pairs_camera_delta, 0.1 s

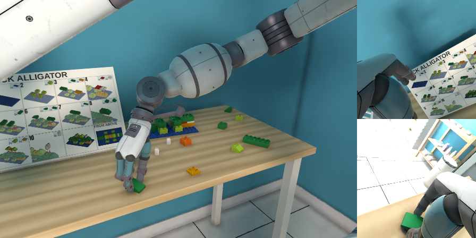R -121 172 749, -3 94 33, -45 29 -85, 14, tips 21 34 153, 23 82 155, 9 55 92. L -412 -190 647, -1 93 37, 53 32 -78, 119, tips 21 14 152, 30 -130 154, 6 -130 154. Base. Camera 1199, 1 -93 -37

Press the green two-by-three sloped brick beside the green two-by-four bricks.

R: grip=-14 thumb thumb_x=+3 thumb_y=+24 thumb_z=-8 index index_x=+4 index_y=-23 index_z=-8 middle middle_x=+0 middle_y=-1 middle_z=-3 | L: position x=+0 y=+0 z=+0 | base forward=+0 left=+0 turn_left=+0.0
